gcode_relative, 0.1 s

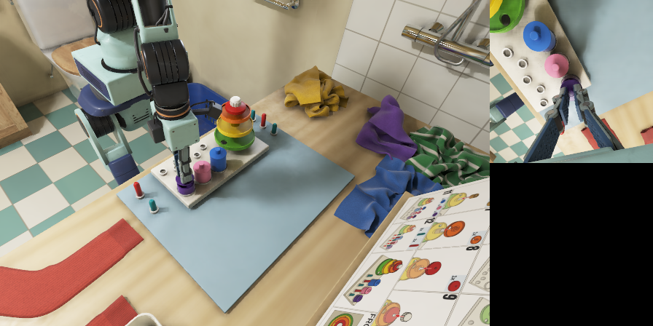R 428 -111 95, 0 1 -100, 97 -22 0, 11. Base. Camera 839 -351 634, -46 50 -74, 70 71 4

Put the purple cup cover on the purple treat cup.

G91 G1 X0.0 Y-0.1 Z-3.8 A0.0 B0.0 C0.0 S0.4
